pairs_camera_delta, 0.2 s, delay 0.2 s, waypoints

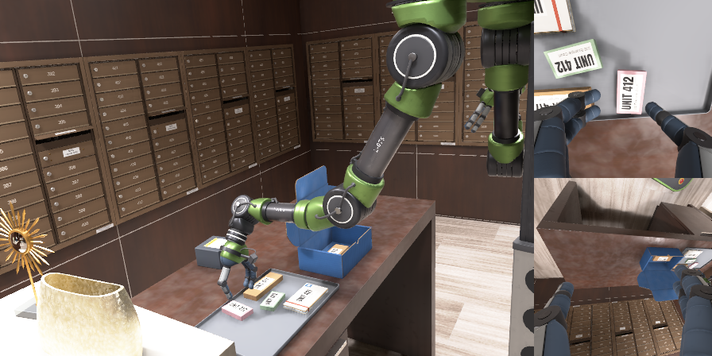R 745 -192 1599, -47 82 33, -33 18 -93, 126, tips 0 -75 146, 12 74 147, -12 74 147. L -82 327 1287, 11 96 26, -70 26 -67, 58, tips 0 38 145, 12 -37 146, -12 -37 146. Base. Camera 723, -10 -96 -26

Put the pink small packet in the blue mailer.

R: position x=+1 y=+0 z=+0 index index_x=+0 index_y=+0 index_z=+0 middle middle_x=+0 middle_y=+0 middle_z=+0 | L: position x=-14 y=+6 z=-7 rotation rx=-0.3 ry=-1.7 rz=-0.2 grip=-1 thumb thumb_x=+0 thumb_y=-1 thumb_z=+0 index index_x=+0 index_y=+1 index_z=+0 middle middle_x=+0 middle_y=+1 middle_z=+0 | base forward=+0 left=+0 turn_left=+0.0
